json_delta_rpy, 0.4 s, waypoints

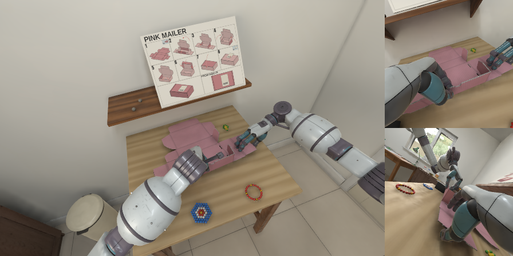R 743 -247 823, -6 53 -84, -9 84 54, 69, tips 22 14 153, 30 103 155, 6 103 154. L 688 -4 878, -5 -31 -95, -100 -4 6, 0, tips 21 -46 152, 29 -64 153, 6 -65 153. Base. Camera 293 122 1551, 68 -16 -71, -33 -94 -11

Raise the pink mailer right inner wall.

{"right": {"position": {"x": 0.0, "y": 4.6, "z": -1.9}, "rotation": {"roll": 0.3, "pitch": 0.1, "yaw": 0.0}, "grip": 0.59, "thumb": {"thumb_x": -1.0, "thumb_y": -1.6, "thumb_z": 1.0}, "middle": {"middle_x": 0.0, "middle_y": 0.9, "middle_z": 0.2}}, "left": {"position": {"x": 0.4, "y": -0.1, "z": -0.5}, "rotation": {"roll": 0.1, "pitch": 0.1, "yaw": 0.0}, "thumb": {"thumb_x": 3.3, "thumb_y": -24.3, "thumb_z": -9.5}, "index": {"index_x": 0.3, "index_y": 13.3, "index_z": -6.3}, "middle": {"middle_x": 0.8, "middle_y": 7.3, "middle_z": -3.4}}, "base": {"forward": 0.1, "left": 0.0, "turn_left": 0.0}}
